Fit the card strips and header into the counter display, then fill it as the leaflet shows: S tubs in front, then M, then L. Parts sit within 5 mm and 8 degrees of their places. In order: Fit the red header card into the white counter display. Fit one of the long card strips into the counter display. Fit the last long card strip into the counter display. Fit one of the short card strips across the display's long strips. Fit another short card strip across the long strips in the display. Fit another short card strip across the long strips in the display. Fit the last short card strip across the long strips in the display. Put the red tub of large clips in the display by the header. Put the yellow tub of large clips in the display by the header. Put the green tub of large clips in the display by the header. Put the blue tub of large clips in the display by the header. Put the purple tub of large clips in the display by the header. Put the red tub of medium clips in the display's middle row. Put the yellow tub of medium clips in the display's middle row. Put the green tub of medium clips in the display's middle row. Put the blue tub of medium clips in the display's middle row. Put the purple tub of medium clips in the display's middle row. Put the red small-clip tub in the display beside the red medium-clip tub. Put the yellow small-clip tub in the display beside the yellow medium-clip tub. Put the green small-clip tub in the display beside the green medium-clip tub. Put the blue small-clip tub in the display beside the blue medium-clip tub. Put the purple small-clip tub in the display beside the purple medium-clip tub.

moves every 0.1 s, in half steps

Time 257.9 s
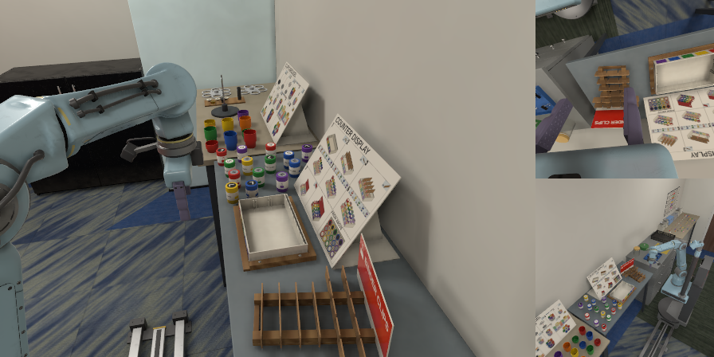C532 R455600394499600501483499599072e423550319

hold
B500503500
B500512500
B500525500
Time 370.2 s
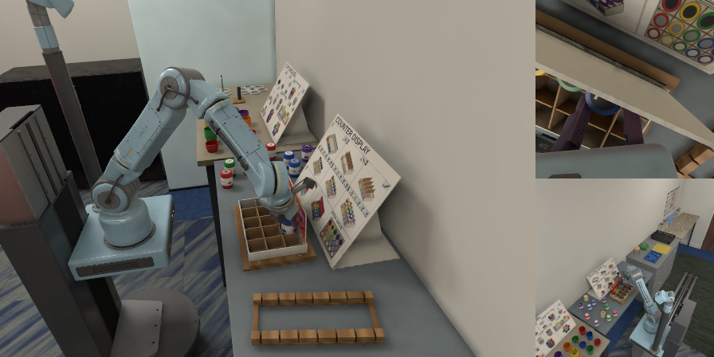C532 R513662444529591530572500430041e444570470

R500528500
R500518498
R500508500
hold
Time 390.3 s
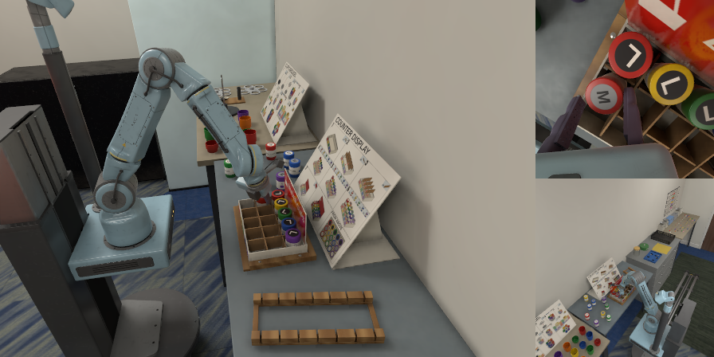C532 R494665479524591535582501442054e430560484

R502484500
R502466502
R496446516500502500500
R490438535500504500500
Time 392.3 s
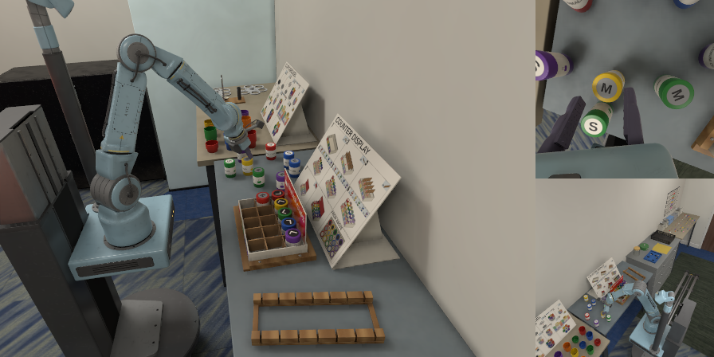C532 R478658541531591528567500426054e406555509

R500516502
R502530504
R502532504
R500528504
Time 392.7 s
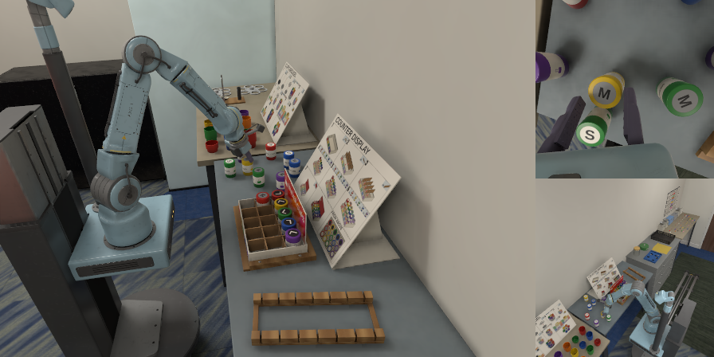C532 R478663541531591528567500426054e409557510

R498522504
R496516504
R496508502
hold
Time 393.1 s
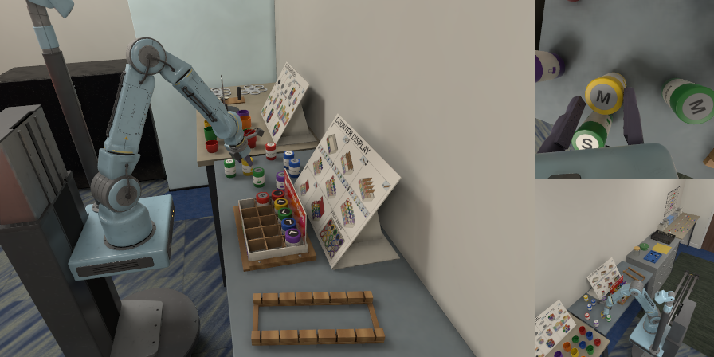C532 R477666542531591528567500426054e412558510

hold
R500500500
R500500500500500500460
R500500500500500500460
R500500500500500500460
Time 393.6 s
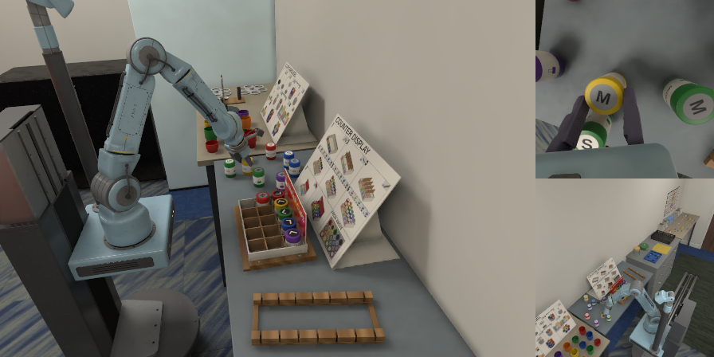C532 R477666542531591528567500426042e412558510

R500500500500500500460
R500500500500500500490
R500500500500500500490
R500496500500500500490
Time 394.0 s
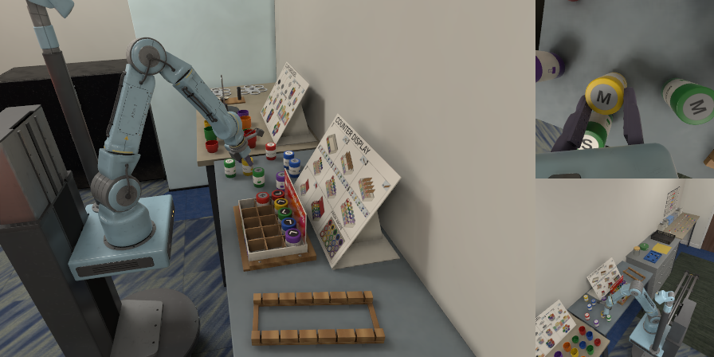C532 R477666542531591528567500426041e412558510

R502476500
R505452495502498500500
R509428479
R515418459500498500500
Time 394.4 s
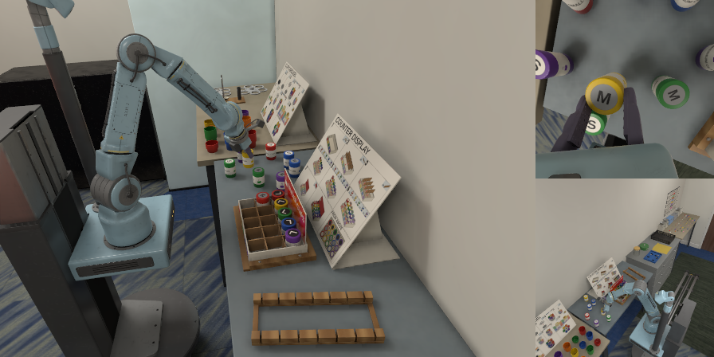C532 R479654539531590530568501427041e406555507

R519426438500494500500
R523442420500492500500
R525458406500492502500
R523472404500492502500
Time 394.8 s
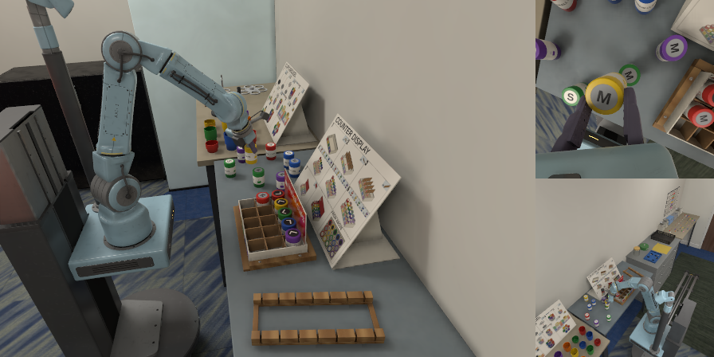C532 R484642521529591531573501431041e402551496

R524484400500492500500
R524490398500492500500
R524496396500492500500
R524500398500492500500
